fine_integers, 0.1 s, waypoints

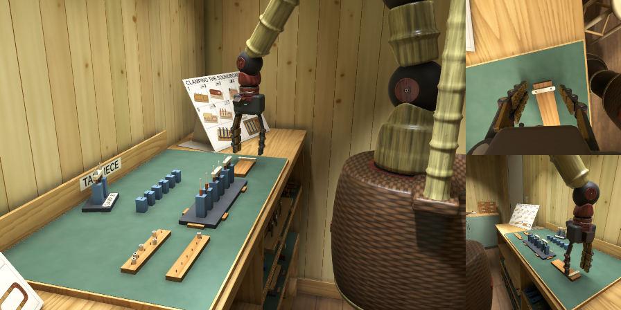R 529 -181 69, 0 0 -100, -100 1 0, 72. Camera 15 1031 444, 41 -87 -29, -90 -43 0
52868,-18094,6865,-22076,22329,-5,7209

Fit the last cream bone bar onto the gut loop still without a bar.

53025,-18005,6876,-22079,22320,-5,7208
